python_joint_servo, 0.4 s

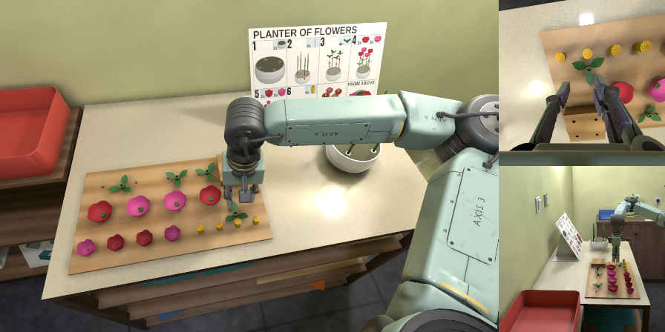R joints 28 105 -89 125 -77 82 -96, 546 228 62, 0 0 -100, -20 98 0, 41. Torso joints 618. Base. Camera 229 197 629, 59 3 -81, 13 -99 6
arm.servo_j([0.486, 1.829, -1.559, 2.176, -1.348, 1.434, -1.670])
arm.gripper.move(0.041)
torso.move(0.618)
base.move(0.000, 0.000, 0.000)

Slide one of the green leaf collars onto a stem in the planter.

arm.servo_j([0.457, 1.810, -1.540, 2.212, -1.358, 1.452, -1.892])
